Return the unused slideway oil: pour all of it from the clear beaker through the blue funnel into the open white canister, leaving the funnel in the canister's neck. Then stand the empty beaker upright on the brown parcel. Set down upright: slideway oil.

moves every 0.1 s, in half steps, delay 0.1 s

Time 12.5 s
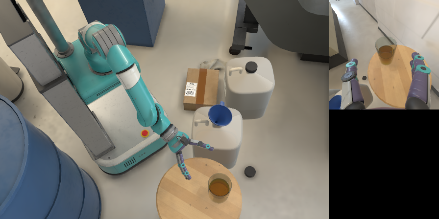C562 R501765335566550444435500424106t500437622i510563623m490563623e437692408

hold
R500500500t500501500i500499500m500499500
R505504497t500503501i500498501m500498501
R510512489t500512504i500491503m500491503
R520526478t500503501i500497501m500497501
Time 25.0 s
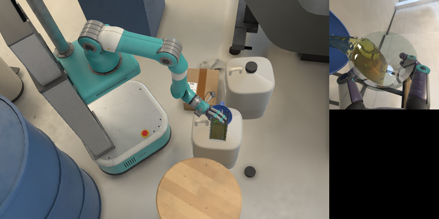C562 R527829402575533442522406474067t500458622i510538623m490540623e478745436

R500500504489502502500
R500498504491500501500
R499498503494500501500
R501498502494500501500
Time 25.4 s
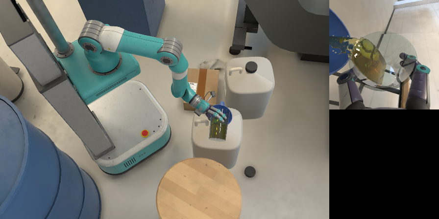C562 R527829402574530440523405480067t500458622i510538623m490540623e478746438

R501498502494500501500
R499498503496500500500
R499498503496500500500
R500500500494500501500
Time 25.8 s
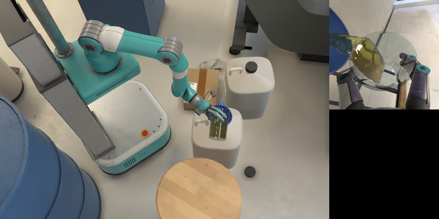C562 R527829403574529439523404483067t500458622i510538623m490540623e478747439

R500500500494500501500
R501498502496500500500
R501498502496500500500
R499498503494500501500
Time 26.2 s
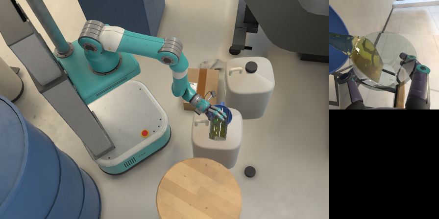C562 R527829403574527438524404487067t500458622i510538623m490540623e478748439

R499498503494500501500
R501498502494500501500
R501498502494500501500
R500498504494500501500
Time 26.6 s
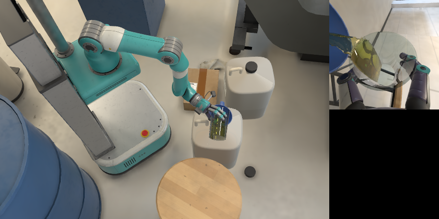C562 R527828403573525437525404491067t500458622i510538623m490540623e478749440

R500500504493500500500
R499500503491500501500
R499498503489500502500
R500496504486500504500
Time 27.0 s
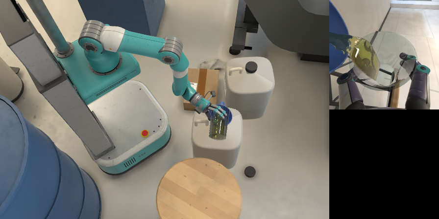C562 R527828404573521435526403497067t500458622i510538623m490540623e479751442

R503496508482500504500
R502496511476500503500
R502496511472500503500
R503494512471500506500
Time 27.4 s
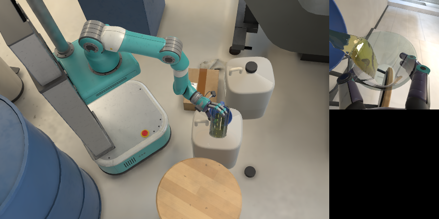C562 R527827405573514433528405511067t500458622i510538623m490540623e478753444

R503494512471500506500
R502496511476500503500
R501496509483500503500
R499498506489500502500
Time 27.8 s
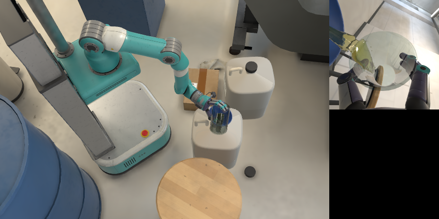C562 R528826408572503431531410529067t500458622i510538623m490540623e478759447

R499498503493500500500
R501498502496500500500
R501500502496500500500
R501500502496500500500
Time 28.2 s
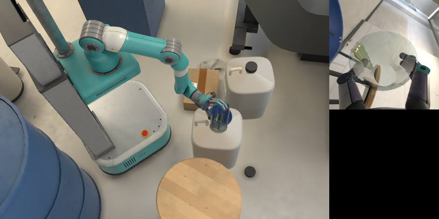C562 R528826409572500431532412534067t500458622i510538623m490540623e477761448

hold
R501498502497500502500
hold
R501498502496500500500
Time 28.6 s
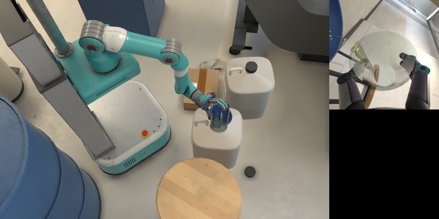C562 R528826409572499431533413536067t500458622i510538623m490540623e477761449

R499498503
R499500503496500500500
R501500502496500500500
R501498502496500500500
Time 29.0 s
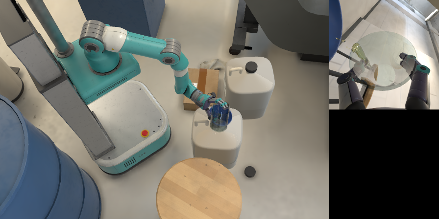C562 R528826409572497431533414538067t500458622i510538623m490540623e477762449

hold
R501500502498500501500
R501500502498500501500
hold
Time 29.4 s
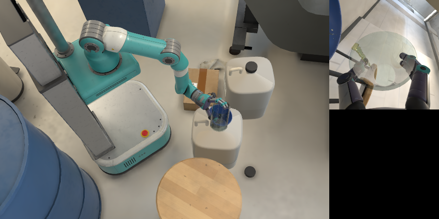C562 R528825410572496431534415540067t500458622i510538623m490540623e477762449

hold
hold
R500492493504498500500
R500482486511498498500
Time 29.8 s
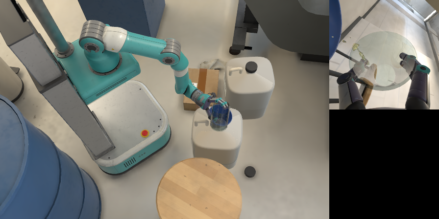C562 R528825409573497432533414539067t500458622i510538623m490540623e477761449

R502472477520500497500
R502466473527500495500
R501462476534500493500
R500462481535500492500
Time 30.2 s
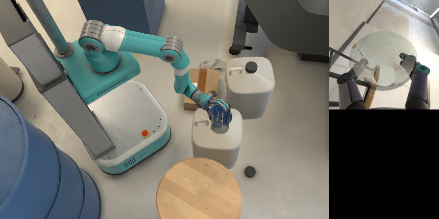C562 R529818404573508432530407522067t500458622i510538623m490540623e479748444

R499464491536502494500
R499470498536502494500
R498474508536500494500
R496478517536498494500
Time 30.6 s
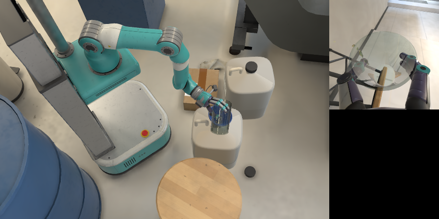C562 R528812404574522436526403496067t500458622i510538623m490540623e479734441

R494484525536498494500
R494488532536496494500
R494492539536494494500
R493496542536494494500
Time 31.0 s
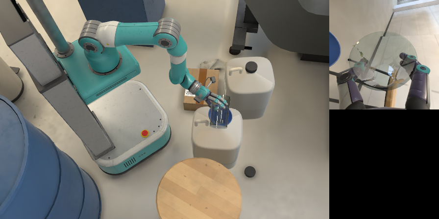C562 R527810410576534445522406473067t500458622i510538623m490540623e478726442

R493500549535492495500
R491504555536490497500
R489510558536488497500
R490512563536488497500
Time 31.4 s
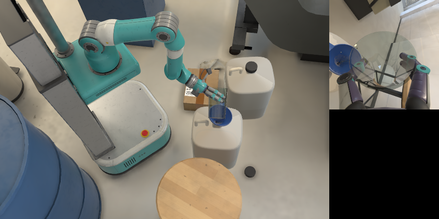C562 R525811423581545462522417448067t500458622i510538623m490540623e477719444

R490516567535488500500
R489518570535488500500
R490522575535488500500
R488526580535486500500
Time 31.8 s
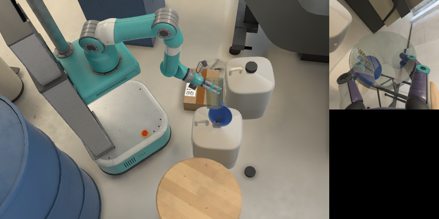C562 R523815438584552482526433430067t500458622i510538623m490540623e478719448

R488528583536488501500
R488530583537488503500
R489534585535488504500
R488538587534488502500
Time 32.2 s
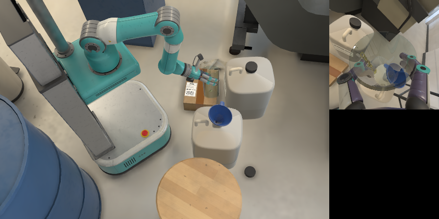C562 R520820454584555501533452419067t500458622i510538623m490540623e479723453

R487540590534486502500
R489542589535486504500
R490546591535488507500
R489548592533488508500
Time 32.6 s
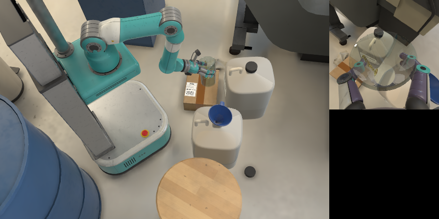C562 R518829474581554523541475412067t500458622i510538623m490540623e480732461

R487550590529488505500
R490550586524490504500
R490552586519490505500
R491554588514490503500
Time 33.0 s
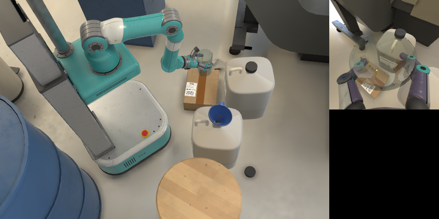C562 R515842496576551541549496413067t500458622i510538623m490540623e478747475

R490556586508492502500
R490556583
R492554578500498500500
R493550568500498500500
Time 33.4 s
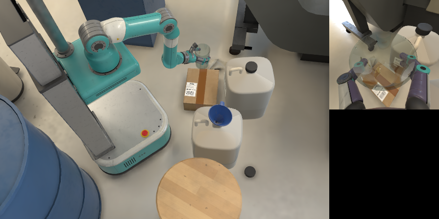C562 R513854515574550546553500415067t500458622i510538623m490540623e470760488

R496538550500498500500
R497524533
R498512515
hold
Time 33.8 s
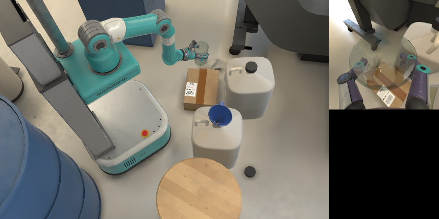C562 R512860523573550546553500415067t500458622i510538623m490540623e465766493

hold
hold
hold
hold
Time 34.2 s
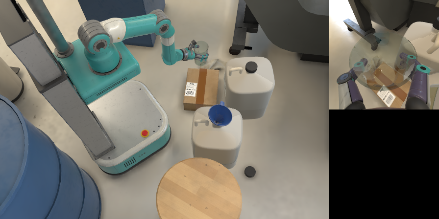C562 R512860522573550546553500415067t500458622i510538623m490540623e465766493

hold
hold
hold
R500500500
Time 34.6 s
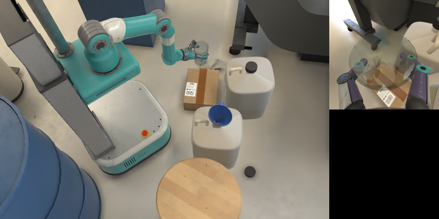C562 R512860522573550546553500415067t500458622i510538623m490540623e465766493

R500506500e500506500
R500518500e500518500
R500528500e500528500
R500538500e500538500
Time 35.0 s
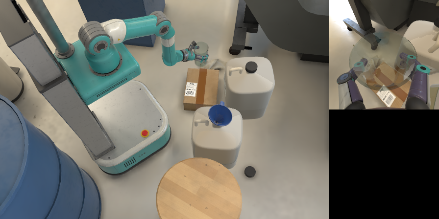C562 R512863522573550546553500415067t500458622i510538623m490540623e465768493

R500546500e499546498
R500552500e496552498
R500546500e497546499
R500540500e500540500
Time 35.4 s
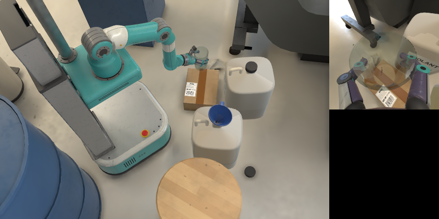C562 R512874522573550546553500415067t500458622i510538623m490540623e464780492

R500538500e500540500
R500538500e500538500
R500536500e501536502
R500540500e501538502
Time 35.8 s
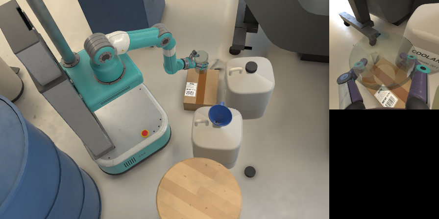C562 R512882522573550546553500415067t500458622i510538623m490540623e464789492

R500542500e500542500
R500540500e500540500
R500540500e500540500
R500542500e500542500
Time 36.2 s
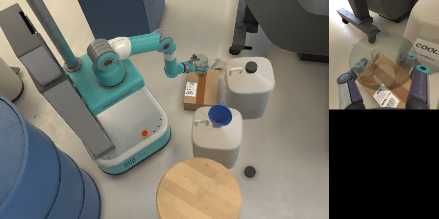C562 R512892522573550546553500415067t500458622i510538623m490540623e464798492

R500542500e500540500
R500540500e501538502
R500542500e500542500
R500540500e500538500
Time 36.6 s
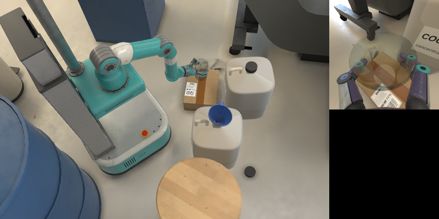C562 R512901523573550546553500415067t500458622i510538623m490540623e464807492

R500538500e500538500
R500538500e500538500
R500536500e500536500
R500530500e503530501
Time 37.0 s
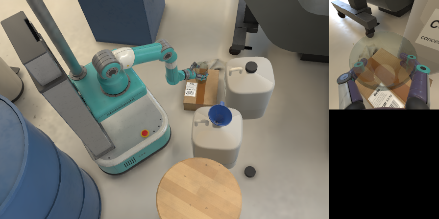C562 R512909522573550546553500415067t500458622i510538623m490540623e464815492

R500520500e507520503
hold
hold
hold
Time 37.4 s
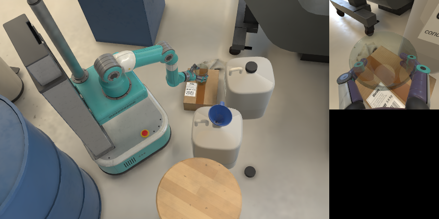C562 R512911523573550546553500415067t500458622i510538623m490540623e465817493

hold
R500502500
hold
hold
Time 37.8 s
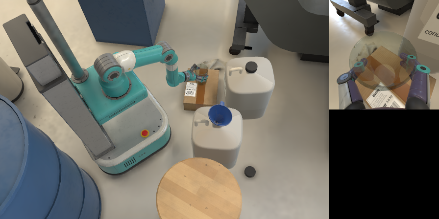C562 R512912523573550546553500415067t500458622i510538623m490540623e465818493

R500512500
R500522500
R500526500
R500526500
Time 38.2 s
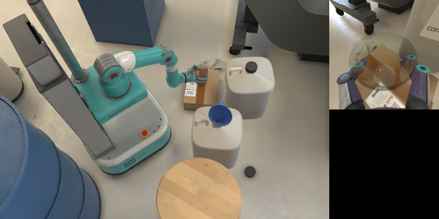C562 R512915523573550546553500415067t500458622i510538623m490540623e464822492

R499524498
R499516498
R500508500
hold
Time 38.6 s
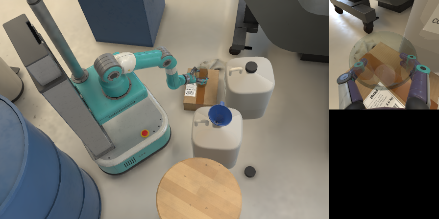C562 R512919523573550546553500415067t500458621i510538623m490540623e462825491

hold
hold
Rt500515499i500486499m500486499
Rt500501500i500499500m500499500
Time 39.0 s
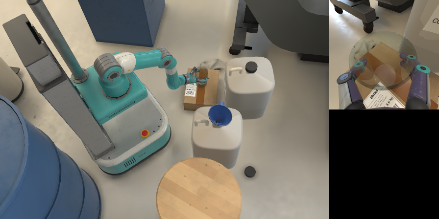C562 R512919523573550546553500415067t500458621i510538623m490541623e462825491

Rt500499500i500501500m500501500
Rt500498500i500503500m500503500
Rt500497500i500504500m500503500
Rt500494500i500509500m500507500
